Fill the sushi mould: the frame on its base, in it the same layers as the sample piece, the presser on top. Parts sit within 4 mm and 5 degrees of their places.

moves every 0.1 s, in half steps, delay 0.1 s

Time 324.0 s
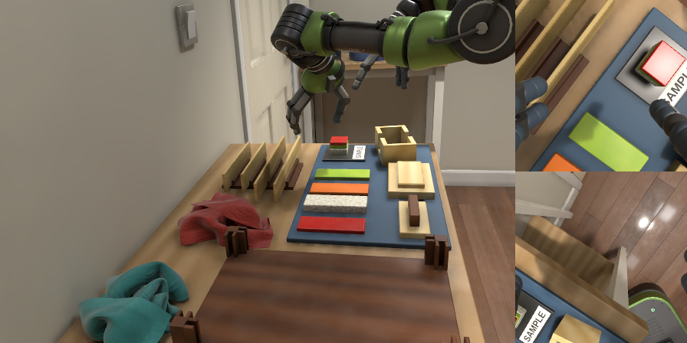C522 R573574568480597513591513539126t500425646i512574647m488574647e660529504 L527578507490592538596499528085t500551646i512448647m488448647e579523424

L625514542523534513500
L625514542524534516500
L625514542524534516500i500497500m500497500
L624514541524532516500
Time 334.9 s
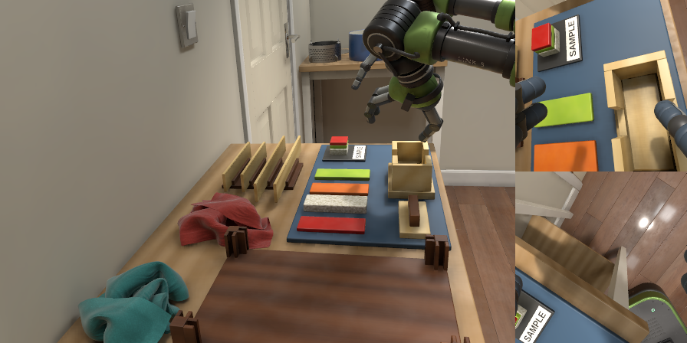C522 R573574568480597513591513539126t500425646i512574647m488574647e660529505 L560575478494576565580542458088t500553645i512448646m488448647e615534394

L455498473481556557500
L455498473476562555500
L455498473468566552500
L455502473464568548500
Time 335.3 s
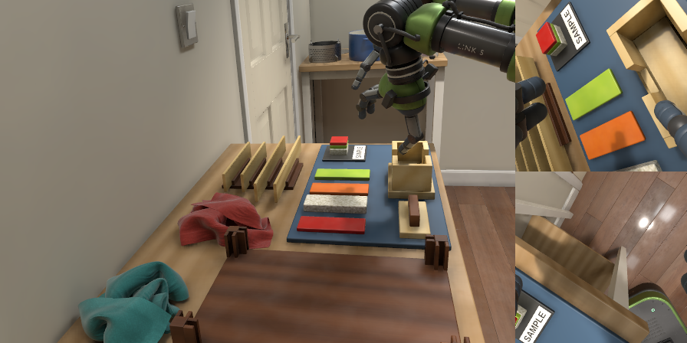C522 R573574568480597513591513539126t500425646i512574647m488574647e660529505 L552575474489578562547559434088t500553645i512448646m488448647e614534394

L454510475457568539500
L454520475451564530500
L453532477445560519500
L453540477442554509500
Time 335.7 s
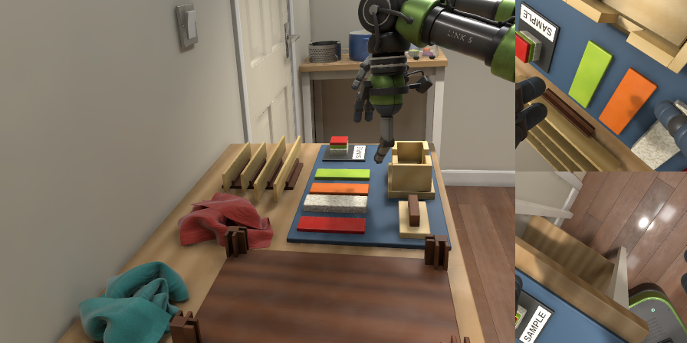C522 R573574568480597513591513539126t500425646i512574647m488574647e660529505 L545576469491588547504547412088t500553645i512448646m488448647e609534399

L453546477441546502500
L453546477443540497500
L455546478445532491500
L459542479451526489500
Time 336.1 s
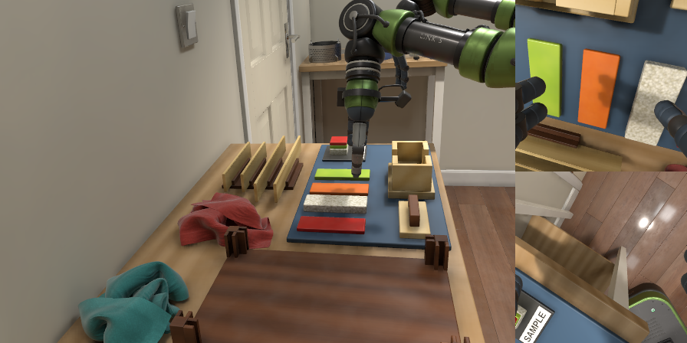C522 R573574568480597513591513539126t500425646i512574647m488574647e660529505 L537584465498598518477517404088t500553645i512448646m488448647e601533408

L466534482462522493500
L476524486477518499500
L487514488488514502500
hold
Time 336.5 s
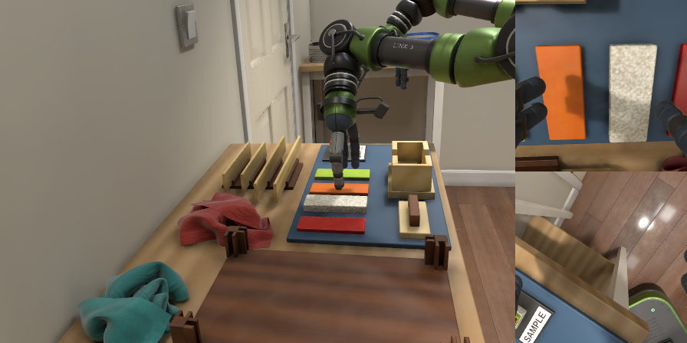C522 R573574568480597513591513539126t500425646i512574647m488574647e660529504 L531591462503600494464496407088t500553645i512448646m488448647e593530417

hold
L501500498
hold
hold
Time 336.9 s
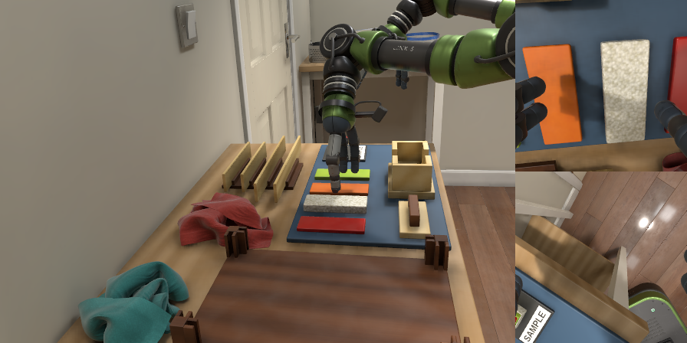C522 R573574568480597513591513539126t500425646i512574647m488574647e660529504 L530591461502600492460494408088t500553645i512448646m488448647e593530417

hold
Lt500510500i500491500m500509500
Lt500511500i500493500m500518500
Lt500511500i500485497m500516501
Lt500507500i500480494m500514501
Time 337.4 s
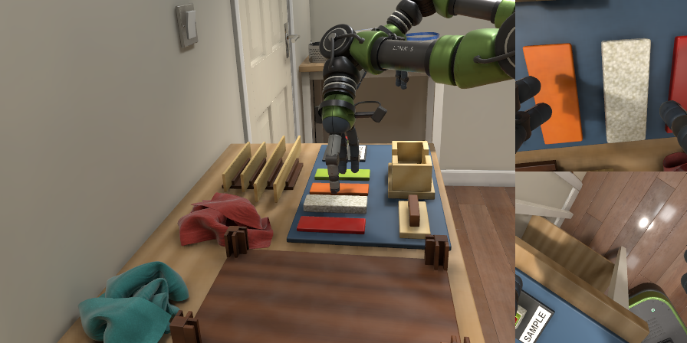C522 R573574568480597513591513539126t500425646i512574647m488574647e660529504 L530591461502600492461494408092t500557645i512444647m488452647e593530417

Li500480494m500513501
Li500484494m500513500
Li500489496m500513499
Li500491497m500514499
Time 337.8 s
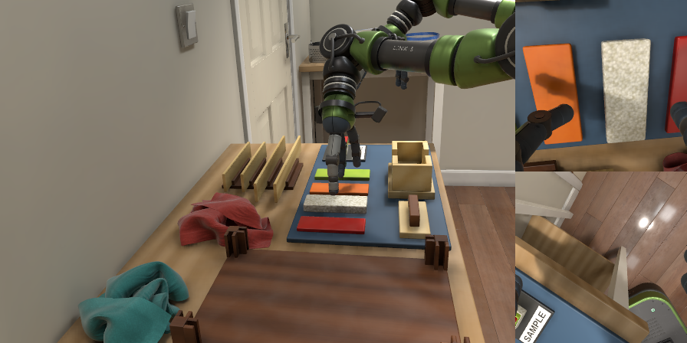C522 R573574568480597513591513539126t500425646i512574647m488574647e660529504 L530591461502600492461494408102t500567645i512424642m488470648e593530417

Li500493498m500513498
Li500494498m500513498
Li500494497m500512497
Li500493497
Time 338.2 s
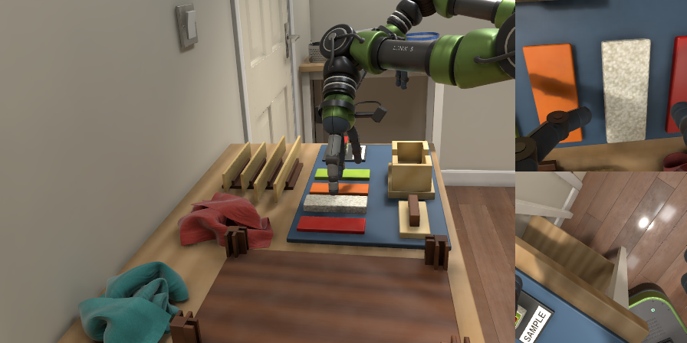C522 R573574568480597513591513539126t500425646i512574647m488574647e660529504 L530591461502600492461494408101t500567645i512413638m488486646e593530417

Li500494497m500505499
Li500494497
L501504498i500498498
L501514498502498501500i500498498
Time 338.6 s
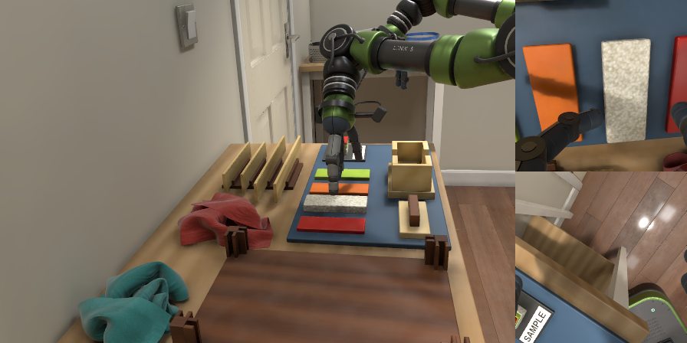C522 R573574568480597513591513539126t500425646i512574647m488574647e660529504 L530591461502600492461494408100t500567645i512404634m488495644e593530417

L500528500i500498498
L500544500i500499500
L503548499501500503500i500500501
L503540499i500500501
